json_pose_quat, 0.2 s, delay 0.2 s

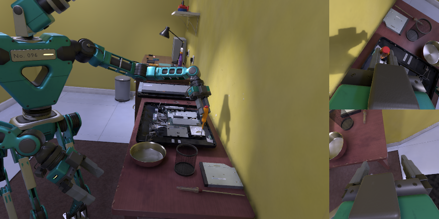R 582 -27 85, 48 57 -67, 72 -69 -6, 94. L 545 564 163, 65 -28 -71, -40 -92 0, 24. Camera 1057 -265 549, -63 68 -38, 71 70 8
{"right": {"position": [0.582, -0.027, 0.085], "rotation": [0.186, -0.845, -0.349, -0.361], "gripper": 0.094}, "left": {"position": [0.545, 0.564, 0.163], "rotation": [0.077, 0.905, -0.187, 0.374], "gripper": 0.024}}

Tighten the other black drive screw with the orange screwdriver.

{"right": {"position": [0.582, -0.027, 0.086]}, "left": {"position": [0.547, 0.563, 0.167], "rotation": [0.012, 0.924, -0.029, 0.381], "gripper": 0.000}}
